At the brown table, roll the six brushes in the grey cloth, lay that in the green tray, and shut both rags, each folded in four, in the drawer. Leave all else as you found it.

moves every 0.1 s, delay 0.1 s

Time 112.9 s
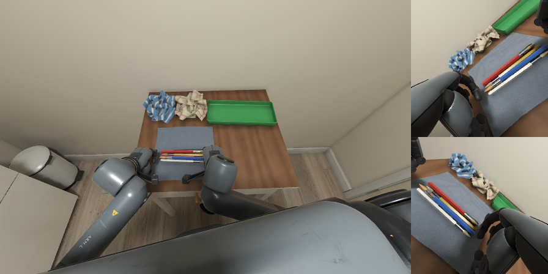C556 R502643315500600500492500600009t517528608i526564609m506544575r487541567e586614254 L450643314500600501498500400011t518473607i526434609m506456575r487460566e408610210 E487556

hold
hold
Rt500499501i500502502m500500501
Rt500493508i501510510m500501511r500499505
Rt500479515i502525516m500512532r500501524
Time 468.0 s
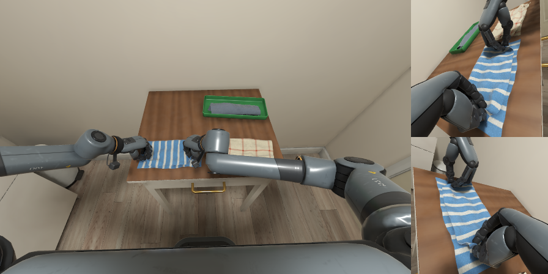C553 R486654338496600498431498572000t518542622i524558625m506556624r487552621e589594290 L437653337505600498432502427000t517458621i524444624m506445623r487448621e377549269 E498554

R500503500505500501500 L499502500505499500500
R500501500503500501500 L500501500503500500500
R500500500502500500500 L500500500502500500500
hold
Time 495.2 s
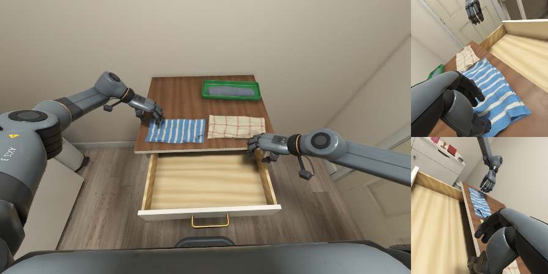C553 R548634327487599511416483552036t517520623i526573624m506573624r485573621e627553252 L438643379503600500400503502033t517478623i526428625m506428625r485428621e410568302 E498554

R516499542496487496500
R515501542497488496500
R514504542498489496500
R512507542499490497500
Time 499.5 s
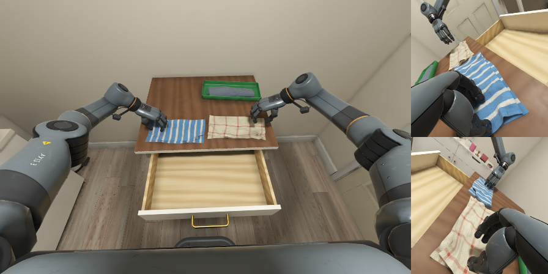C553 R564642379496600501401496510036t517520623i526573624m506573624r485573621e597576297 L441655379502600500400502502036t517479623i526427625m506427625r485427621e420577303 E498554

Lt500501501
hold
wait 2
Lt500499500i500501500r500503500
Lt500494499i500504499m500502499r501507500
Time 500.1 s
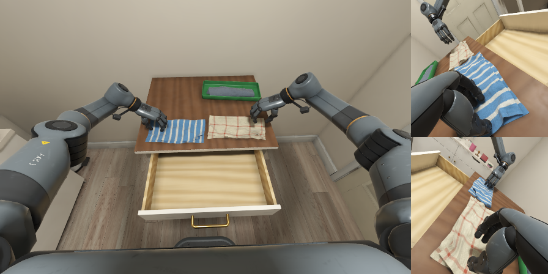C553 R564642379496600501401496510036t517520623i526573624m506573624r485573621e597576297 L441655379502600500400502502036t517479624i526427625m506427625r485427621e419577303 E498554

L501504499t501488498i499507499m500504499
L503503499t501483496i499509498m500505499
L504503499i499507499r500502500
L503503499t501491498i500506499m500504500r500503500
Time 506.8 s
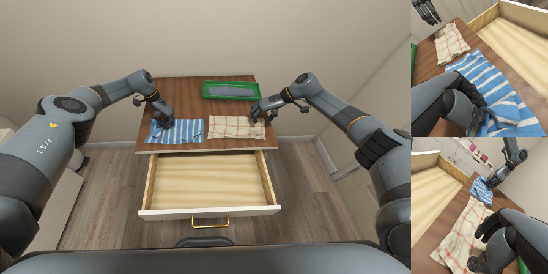C553 R564642379496600501401496510036t517520623i526573624m506573624r485573621e597576296 L450649379471595489404471501000t517459622i524444624m506444624r487449621e426566309 E498554

L502505500506501492500
L502505500506501493500
L502504500505501494500
L501503500503501496500
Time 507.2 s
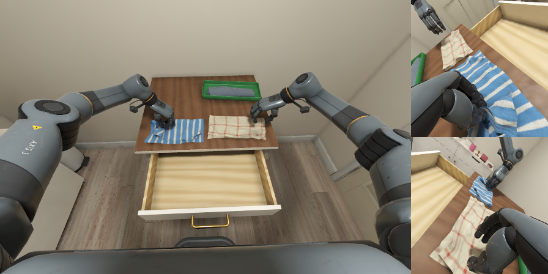C553 R564642379496600501401496510036t517520623i526573624m506573624r485573621e597576296 L451651379481598497402481501000t517459622i524444624m506444624r487449621e419566307 E498554

L500502500502500497500
hold
hold
hold
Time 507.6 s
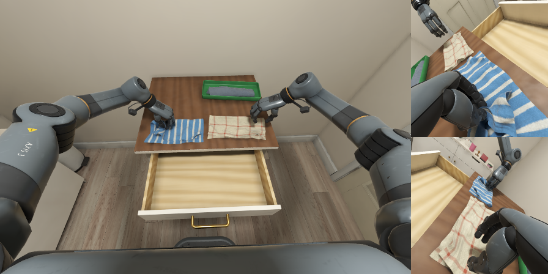C553 R564642379496600501401496510036t517520623i526573624m506573624r485573621e597576296 L451652379486599501401486501000t517459622i524444625m506444624r487449621e417567306 E498554

L499500500
L497500499499500500500
L495500498499500499500
L493501498498499499500
L492501498498499499500
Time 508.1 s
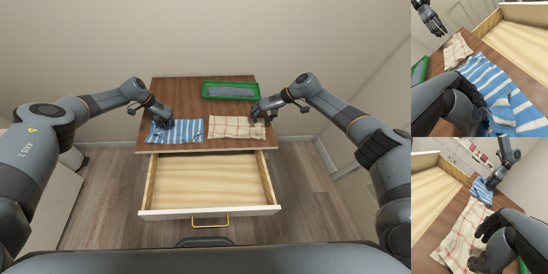C553 R564642379496600501401496510036t517520623i526573624m506573624r485573621e597576296 L450652379486599500401486501000t517459622i524444625m506444624r487449621e417567306 E498554

L492501498498499499500
L491500498499499499500
L492500498499499498500
L493500498498499499500
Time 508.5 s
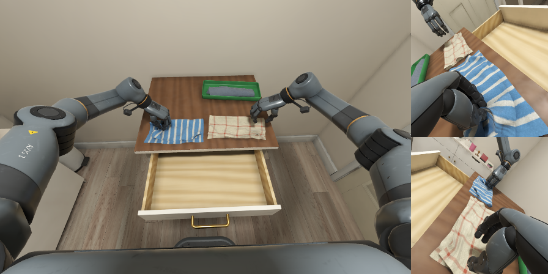C553 R564642379496600501401496510036t517520623i526573624m506573624r485573621e597576296 L447653378488599497401488500000t517459622i524444625m506444624r487449621e416568305 E498554

L494501498498499499500
L496501498
L497501499
hold
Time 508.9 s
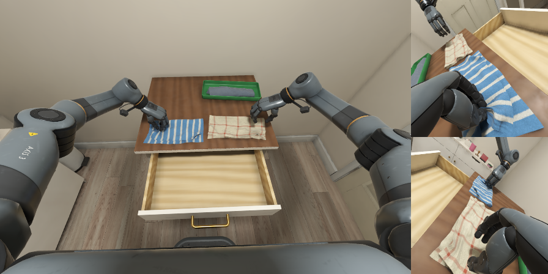C553 R564642379496600501401496510036t517520623i526573624m506573624r485573621e597576296 L444653377490599494401490499000t516459622i524444625m506444624r487449621e416569304 E498554

hold
hold
L500500499t503480491i499514494m500506497
L499499498501500499500t505469484i498520491m500510496
L499499496503500498500t506469483i498520490m500510495
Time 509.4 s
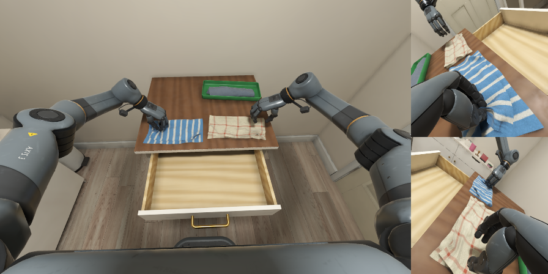C553 R564642379496600501401496510036t517520623i526573624m506573624r485573621e597576296 L444653377490599495401490499000t516459622i524444624m506444624r487449621e416569304 E498554

L499500494503500497500t506469483i498520490
L498501495503500496500i498521490m500511495r500501500
L498501496502500495500
L499502497501500495500
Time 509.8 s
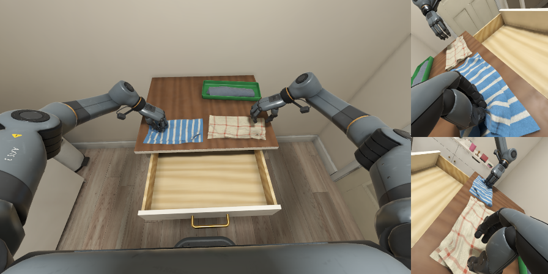C553 R564642379496600501401496510036t517520623i526573624m506573624r485573621e597576296 L444653376494600499400494499000t514457621i524445624m506444624r487449621e410568302 E498554

L499502499501500495500
Lt508469483
L499501500500500498500t507470483
L499501500t506478489i499514493m500508496r500498500
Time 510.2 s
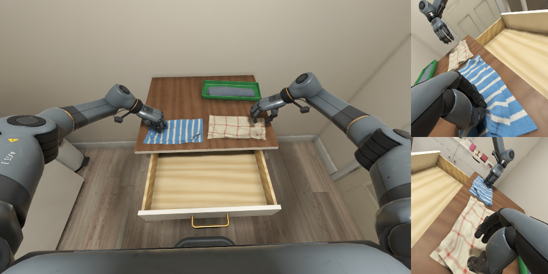C553 R564642379496600501401496510036t517520623i526573624m506573624r485573621e597576296 L443654375500600500400500499000t514457622i524445624m506444624r487449621e408570300 E498554

L498501500t504494498i500504498m500502499r500495500
L497500500t503510501i501493500m500495500r499489500
Lt503509502i500496501m500498500r499494500
L497500500t502515502i501491501m500492501r499492500
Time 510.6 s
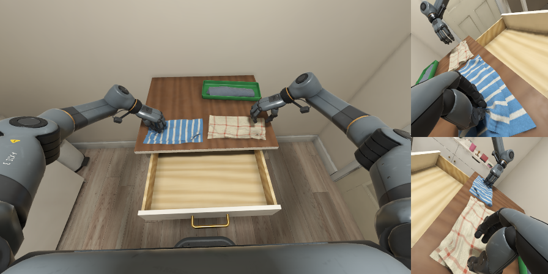C553 R564642379496600501401496510036t517520623i526573624m506573624r485573621e597576296 L443654375502600500400502499000t515458622i524444624m506443624r487444621e409571300 E498554

L497500500t500507501i500496500m500497500r500496500
L497500499t500507500i501494500m500494500r499493500
Lt500502500i500498500m500498500r500497500
L497500500t500505500i500495500m500494500r499494500
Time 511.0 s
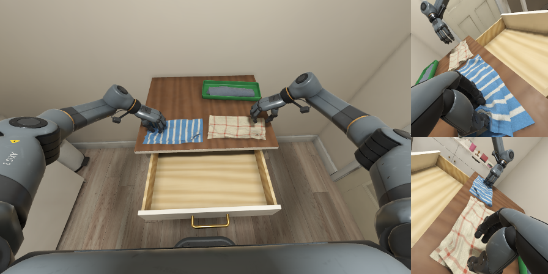C553 R564642379496600501401496510036t517520623i526573624m506573624r485573621e597576296 L441654375502600500400502499018t517471623i525436624m506436624r486436621e408571300 E498554

L497499500t500503500i500498500m500497500r500498500
L497500500t500506500i501495500m500494500r500495500
L497500500t500503500i500497500m500498500r500498500
L497500500t500505500i501494500m500495500r500495500
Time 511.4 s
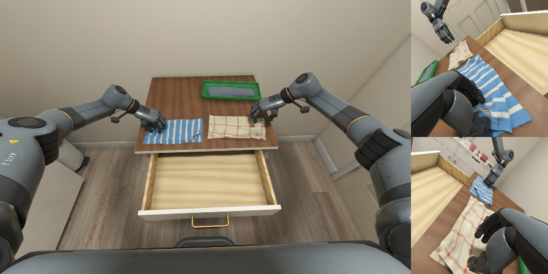C553 R564642379496600501401496510036t517520623i526573624m506573624r485573621e597576296 L440654375502600500400502499027t517475623i525432625m506431624r485431621e408571300 E498554

L497500500i500496500
hold
hold
hold
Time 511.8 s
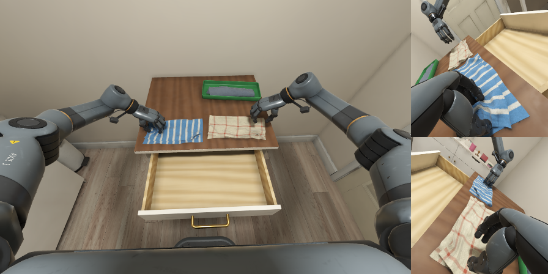C553 R564642379496600501401496510036t517520623i526573624m506573624r485573621e597576296 L439654375501600500400501499036t517479623i526426625m506426624r485427621e408571300 E498554

L500494500t500503500i500498500m500497500r500497500
L500488500t500509500i501492500m500492500r499492500
L501482500500498500500t500511500i501490500m500490500r499489500
L503481500500496500500i501492500
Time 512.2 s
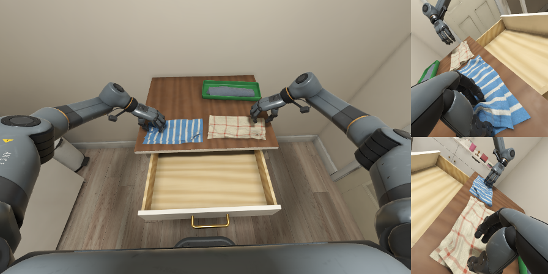C553 R564642379496600501401496510036t517520623i526573624m506573624r485573621e597576296 L439651375501600500400501498048t517485623i526421625m506421624r485421621e407569299 E498554

L504487500500491499500m500496500
L506494500500486499500
L507498501500483500500
L508498501500483500500
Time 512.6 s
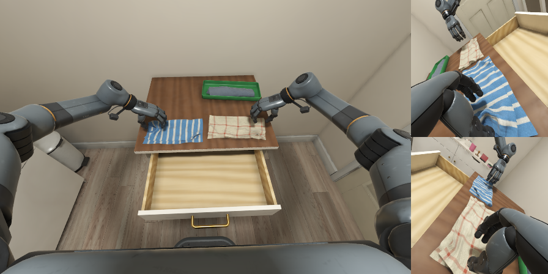C553 R564642379496600501401496510036t517520623i526573624m506573624r485573621e597576296 L441646375502600500402502482059t517491623i527415625m506415624r484415621e401564297 E498554

L508498500500484500500
L508498501500484500500
L508499501500484500500
L507499501501484499500
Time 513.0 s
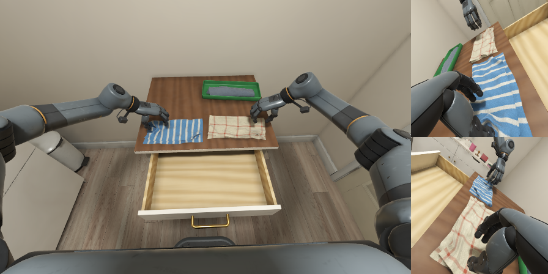C553 R564642379496600501401496510036t517520623i526573624m506573624r485573621e597576296 L445646375501600500409501458059t517491623i527415625m506415624r484415621e396561294 E498554

L507499500501484499500
L507498500500483500500
L509498500500483500500
L508498501500484500500
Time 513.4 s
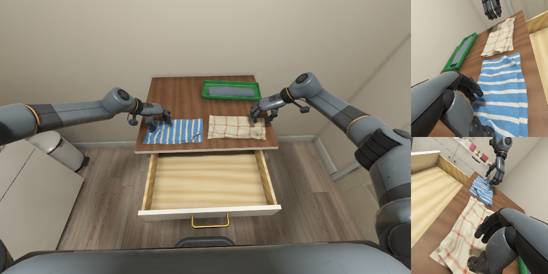C553 R564642379496600501401496510036t517520623i526573624m506573624r485573621e597576296 L448645375502600501421502439059t517491623i527415625m506415624r484415621e394557293 E498554

L509499501500484500500
L509499501500484500500
L509499500500484500500
L509499500500484500500
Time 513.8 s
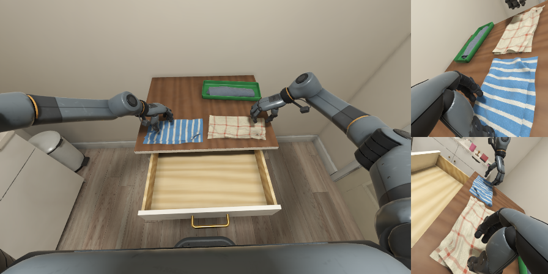C553 R564642379496600501401496510036t517520623i526573624m506573624r485573621e597576296 L452645376501600501441502420059t517491623i527415625m506415624r484415621e396549295 E498554

L510499500499484500500
L509498500499484500500
L508498500500485500500
L507498501501487499500e522483509
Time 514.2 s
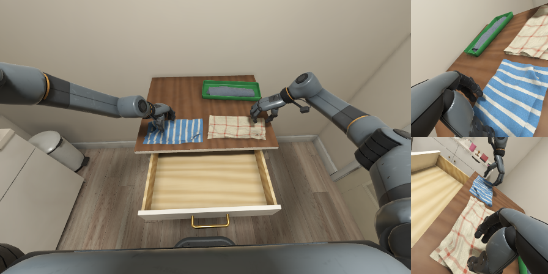C553 R564642379496600501401496510036t517520623i526573624m506573624r485573621e597576296 L455644376501600501462502408059t517491623i527415625m506415624r484415621e407535303 E498554

L506500501500487500500e511493504
L504504499499486501500e514496506
L506506499499484501500e517497507
L510507500500484501500e520499508
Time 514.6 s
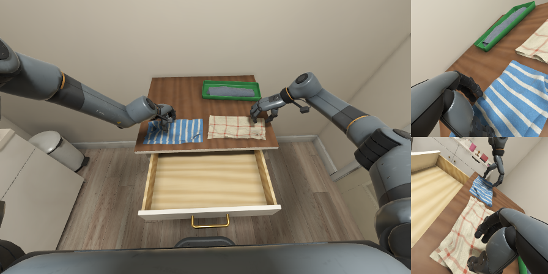C553 R564642379496600501401496510036t517520623i526573624m506573624r485573621e598576296 L458645377501600501482502402059t517491623i527415625m506415624r484415621e416530306 E498554

L511508500500484501500e520502508
L511508500500483500500e518504507
L508509499500485500500e512510506
L505512499500491500500e503516504
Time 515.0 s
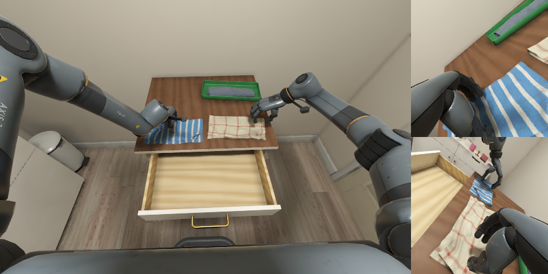C553 R563642379496600501401496510036t517520623i526573624m506573624r485573621e597576296 L461648377500600501505501400059t517491623i527415625m506415624r484415621e424530310 E498554

L502513500500496500500e497517502
L501510500e496514501
L501506500e495511500
L500503500
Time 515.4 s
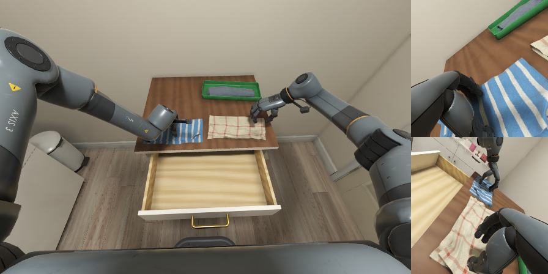C553 R564642379496600501401496510036t517520623i526573624m506573624r485573621e597576296 L463653376500600501513501401059t517491623i527415625m506415624r484415621e424537311 E498554

L500501500500500500500
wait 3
L500500500
L500501500
hold
